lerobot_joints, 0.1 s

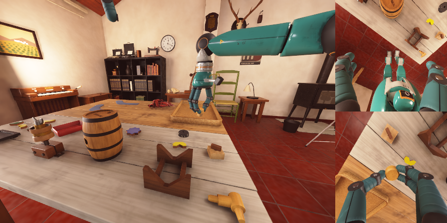R joints 82 63 -53 81 -98 94 113, 574 -304 168, 1 -1 -100, -20 98 -1, 21, tips 0 -19 144, 12 19 146, -12 20 146. L joints 117 50 -56 99 -71 110 -10, 433 71 394, 0 0 -100, 0 -100 0, 126, tips 0 86 139, 12 -84 140, -12 -84 140. Torso joints 435. Base. Camera 191 -31 297, 91 -30 -30, -32 -95 0
{"right_j1.pos": 82.5, "right_j2.pos": 62.7, "right_j3.pos": -53.4, "right_j4.pos": 80.8, "right_j5.pos": -98.2, "right_j6.pos": 94.2, "right_j7.pos": 112.8, "right_grip.pos": 17, "right_thumb_x.pos": 0.0, "right_thumb_y.pos": -19.2, "right_thumb_z.pos": 144.3, "right_index_x.pos": 11.5, "right_index_y.pos": 18.6, "right_index_z.pos": 145.7, "right_middle_x.pos": -11.5, "right_middle_y.pos": 19.6, "right_middle_z.pos": 145.9, "left_j1.pos": 116.5, "left_j2.pos": 50.2, "left_j3.pos": -56.3, "left_j4.pos": 99.0, "left_j5.pos": -71.5, "left_j6.pos": 109.9, "left_j7.pos": -9.8, "left_grip.pos": 100, "left_thumb_x.pos": 0.0, "left_thumb_y.pos": 85.8, "left_thumb_z.pos": 138.9, "left_index_x.pos": 11.5, "left_index_y.pos": -84.3, "left_index_z.pos": 140.4, "left_middle_x.pos": -11.5, "left_middle_y.pos": -84.3, "left_middle_z.pos": 140.4, "t1.pos": 434.9, "forward.pos": 0.0, "left.pos": 0.0, "turn_left.pos": 0.0}

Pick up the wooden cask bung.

{"right_j1.pos": 82.7, "right_j2.pos": 62.3, "right_j3.pos": -53.5, "right_j4.pos": 80.3, "right_j5.pos": -98.3, "right_j6.pos": 94.3, "right_j7.pos": 112.7, "right_grip.pos": 5, "right_thumb_x.pos": 0.0, "right_thumb_y.pos": 10.3, "right_thumb_z.pos": 129.5, "right_index_x.pos": 11.5, "right_index_y.pos": -4.5, "right_index_z.pos": 135.7, "right_middle_x.pos": -11.5, "right_middle_y.pos": -7.0, "right_middle_z.pos": 133.2, "left_j1.pos": 116.4, "left_j2.pos": 50.3, "left_j3.pos": -56.3, "left_j4.pos": 98.7, "left_j5.pos": -71.6, "left_j6.pos": 109.8, "left_j7.pos": -10.1, "left_grip.pos": 100, "left_thumb_x.pos": 0.0, "left_thumb_y.pos": 85.3, "left_thumb_z.pos": 139.1, "left_index_x.pos": 11.5, "left_index_y.pos": -84.6, "left_index_z.pos": 140.2, "left_middle_x.pos": -11.5, "left_middle_y.pos": -84.6, "left_middle_z.pos": 140.2, "t1.pos": 434.9, "forward.pos": -8.6, "left.pos": -9.3, "turn_left.pos": -0.5}
